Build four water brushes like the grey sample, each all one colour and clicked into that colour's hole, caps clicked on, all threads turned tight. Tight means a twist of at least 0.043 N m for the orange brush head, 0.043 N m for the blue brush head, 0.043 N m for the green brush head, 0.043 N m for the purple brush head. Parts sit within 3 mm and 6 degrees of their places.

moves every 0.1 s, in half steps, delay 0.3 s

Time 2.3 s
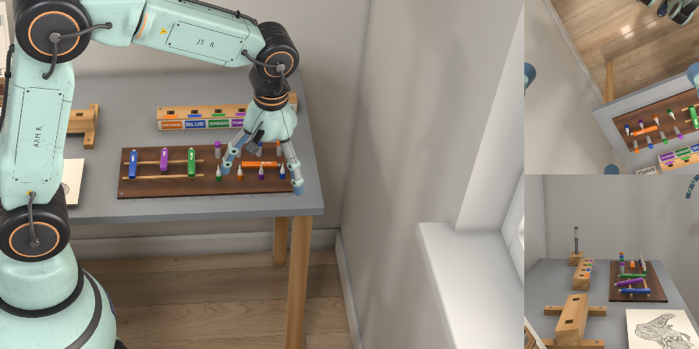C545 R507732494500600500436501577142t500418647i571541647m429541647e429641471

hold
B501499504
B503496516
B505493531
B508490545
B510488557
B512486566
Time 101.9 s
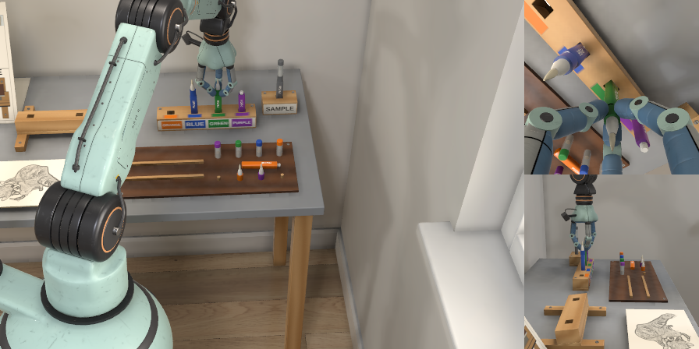C545 R477776607500600500594500534009t500488645i511505646m489507646e454680530

R500500500498618500500t500510495i483494491m514491492
R500500500500618500500
R500500500500618500500
R500500500500618500500
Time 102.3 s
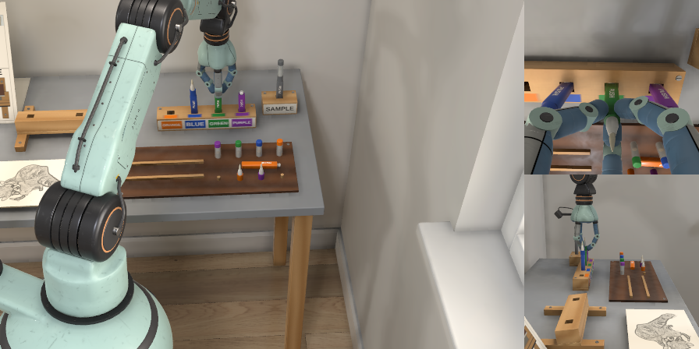C545 R477776607500600500586500448009t500488645i511505646m489507646e454680530

R500500500498612500500
R500500500498570500500
hold
hold
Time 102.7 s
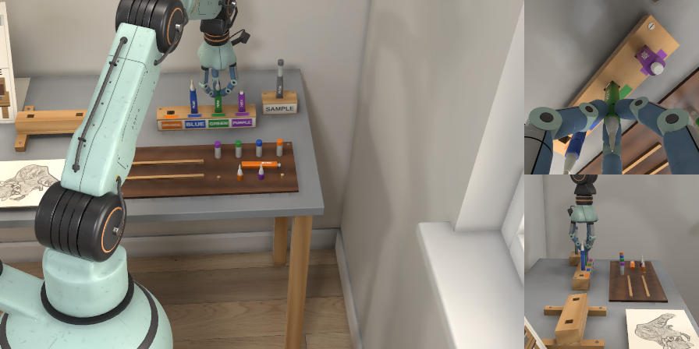C545 R477776607500600500514500401009t500488645i511506646m489507646e454680530

R500500500500500500500
hold
Rt500508496i487495493m511493493
Rt500503499i496498498m504497498
R500498500t500499500i501501500m499501500
Rt500497500i503502500m497502500
R500498500502492500500t500496500i503502500m497502500
R500498500502452500500
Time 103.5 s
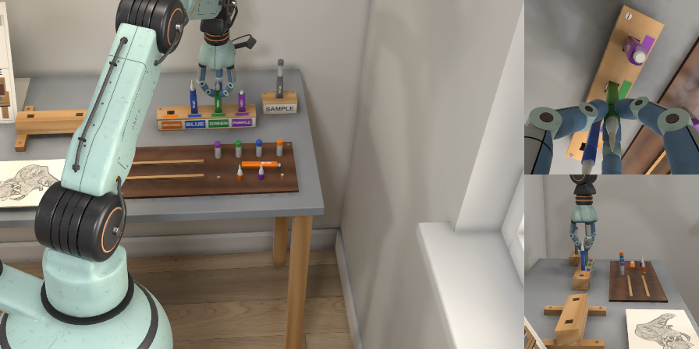C545 R477776607500600500494500400010t500487646i511506646m488507646e454681530

R500500500500408500500i503502500
R500502500500388500500t500499500m499500500
R500500500500386500500t500499500m499500500
R500500500502386500500t500498500m499500500
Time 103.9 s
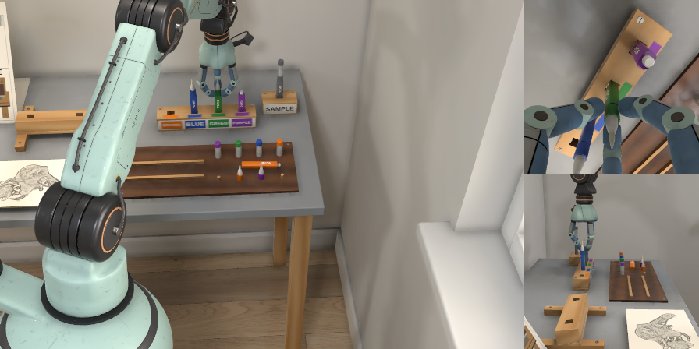C545 R477776607500600500519500402018t500483646i514508646m485509646e454680530

R500500500502386500500
R500500500500384500500
R500500500500384500500m499500500
R500502500500386500500
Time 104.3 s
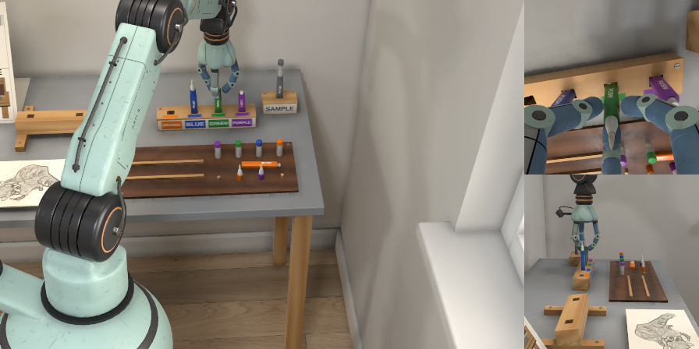C545 R477776607500600500587500451021t500482646i516509646m485509646e454680530

R500500500502386500500
R500500500500384500500
R500500500500384500500
R500502500500386500500
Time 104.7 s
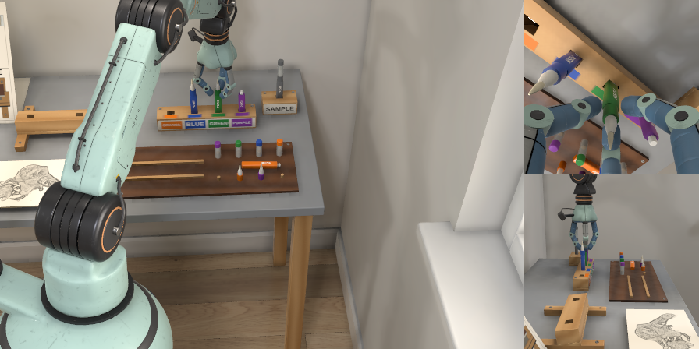C545 R477776607500600500594500535022t500481646i516509646m484509646e453680530

R500500500500392500500
R500500500500432500500
R500500500500476500500
hold
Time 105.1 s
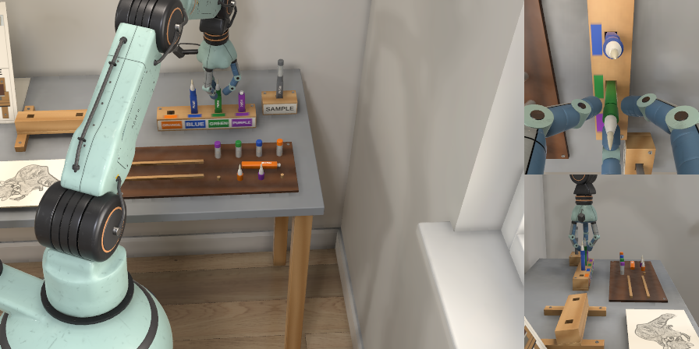C545 R477776607500600500534500594022t500481646i516509646m484509646e453680530

hold
Rt500503500i496498500m504498500
hold
Rt500503500i496498500
Rt500503501i496498500m504498500
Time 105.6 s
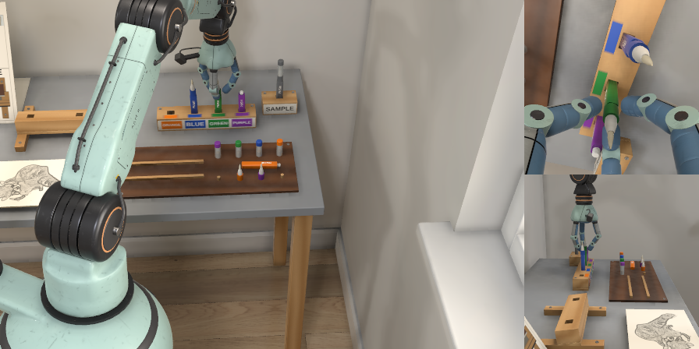C545 R477776607500600500515500599022t500481646i516509646m484509646e453680530

Rt500503501i496498500m504498500
Rt500504500i500499500
Rt500502499i497498499m502499499
Rt500506496i492495495m507496495
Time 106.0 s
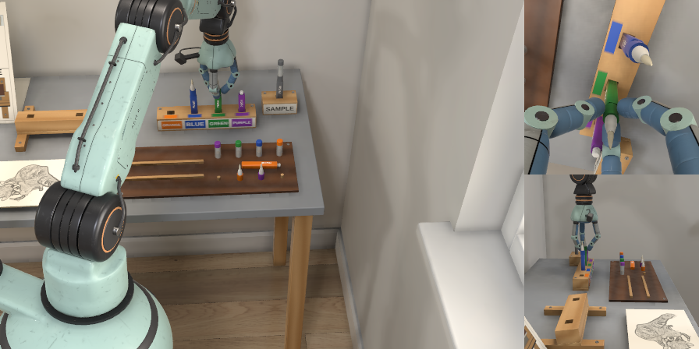C545 R477776607500600500515500599014t500484646i512507647m487507646e453680530

Rt500507496i489494494m510494494
Rm509495495
R500500500500506500500
R500500500500542500500
R500502500500582500500
R500502498500600500500
